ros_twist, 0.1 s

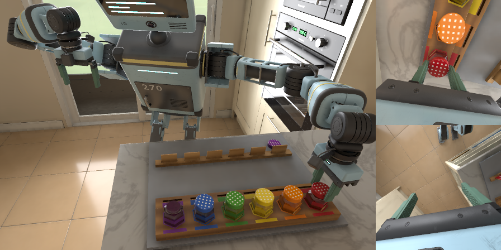R 360 -223 255, 0 0 -100, 0 100 0, 110. L 555 581 100, 0 0 -100, -93 -36 0, 48. Base. Camera 1033 298 608, -80 -16 -58, -19 98 0

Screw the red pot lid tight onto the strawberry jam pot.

right_twist: {linear: {x: 0.000, y: 0.000, z: 0.000}, angular: {x: 0.00, y: 0.00, z: 0.00}}
right_gripper: {position: 0.110}
left_twist: {linear: {x: 0.000, y: 0.000, z: 0.000}, angular: {x: 0.01, y: 0.00, z: -1.88}}
left_gripper: {position: 0.038}
cmd_vel: {linear: {x: 0.000, y: 0.000}, angular: {z: 0.00}}
